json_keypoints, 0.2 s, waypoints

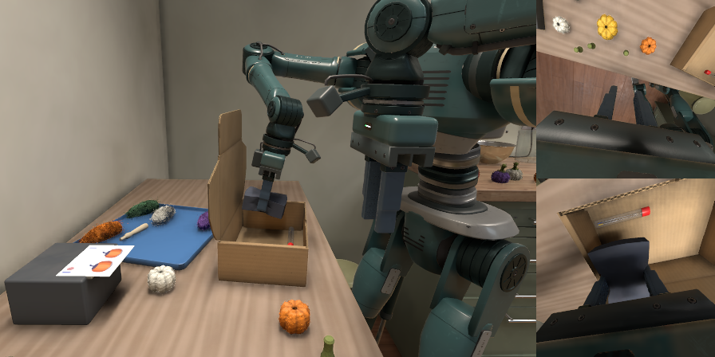R 389 -124 95, 18 -10 -98, 44 90 -1, 54. L 383 247 198, 0 -1 -100, -28 -96 1, 30. Base. Camera 641 535 337, -36 -90 -26, -93 36 2
{"right": {"points": [368.1, -112.2, 212.6, 372.8, -157.0, 95.4, 405.6, -90.7, 94.8]}, "left": {"points": [383.3, 248.4, 317.6, 376.5, 223.3, 197.8, 390.5, 271.4, 197.4]}, "base": [0.0, 0.0, 0.000]}

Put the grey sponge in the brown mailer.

{"right": {"points": [370.7, -106.7, 177.0, 378.1, -151.9, 60.3, 410.5, -86.3, 59.8]}, "left": {"points": [383.4, 248.3, 318.2, 376.7, 223.1, 198.4, 390.7, 271.2, 198.0]}, "base": [-0.1, 0.0, 0.000]}
